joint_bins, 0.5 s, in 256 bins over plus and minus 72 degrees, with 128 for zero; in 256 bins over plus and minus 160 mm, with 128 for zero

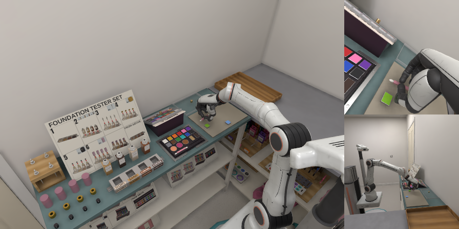R joints 24 6 101 12 46 -51, 639 -171 35, 2 0 -100, 100 2 2, 0, tips 24 54 155, 26 77 157, 9 61 97, -14 57 87, -30 56 78. Torso joints 296. Base. Camera -41 582 930, 60 -46 -66, -60 -80 0

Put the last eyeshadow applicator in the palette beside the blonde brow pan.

111 97 161 120 107 163 0 128 128 128 128 128 128 128 128 124 127 129 123 127 129 125 128 128 128 128
